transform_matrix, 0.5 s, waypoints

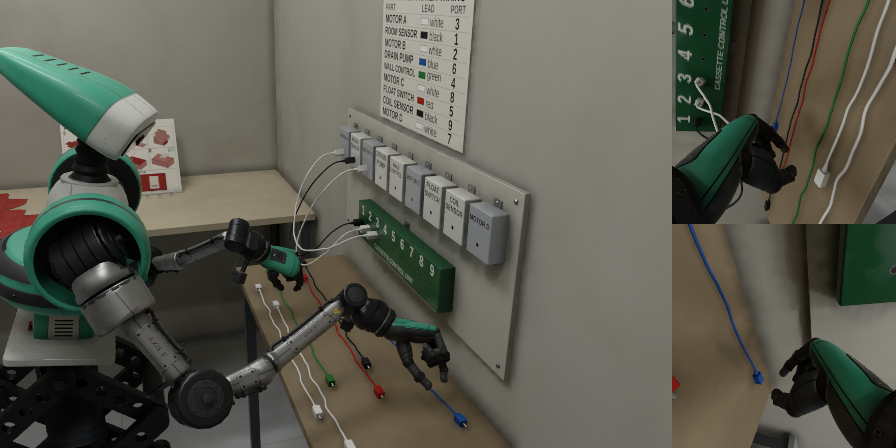R 647 -331 839, 19 -66 -73, 98 18 10, 10, tips 16 29 124, 16 65 125, 6 43 74, -10 40 66, -21 39 60. L 488 172 824, 21 48 -85, -92 39 0, 11, tips 15 -28 124, 16 -65 126, 6 -43 74, -10 -40 66, -22 -39 59. Base. Camera 143 -1232 1522, 30 89 -34, 95 -32 1
right matrix: -0.064 0.979 0.193 0.647 0.735 0.177 -0.655 -0.331 -0.676 0.100 -0.731 0.839; gripper: 0.010; thumb: 0.016 0.029 0.124; index: 0.016 0.065 0.125; middle: 0.006 0.043 0.074; ring: -0.010 0.040 0.066; little: -0.021 0.039 0.060
left matrix: -0.331 -0.920 0.209 0.488 -0.783 0.391 0.484 0.172 -0.527 -0.003 -0.850 0.824; gripper: 0.011; thumb: 0.015 -0.028 0.124; index: 0.016 -0.065 0.126; middle: 0.006 -0.043 0.074; ring: -0.010 -0.040 0.066; little: -0.022 -0.039 0.059
base: 0.000 0.000 0.000

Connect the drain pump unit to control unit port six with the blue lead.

right matrix: -0.006 0.999 0.051 0.674 0.714 0.040 -0.699 -0.362 -0.700 0.032 -0.713 0.819; index: 0.015 0.065 0.125; middle: 0.006 0.044 0.074; ring: -0.010 0.040 0.065
left matrix: -0.061 -0.996 0.067 0.589 -0.764 0.090 0.639 0.179 -0.643 -0.012 -0.766 0.816; thumb: 0.015 -0.029 0.124; little: -0.021 -0.039 0.059
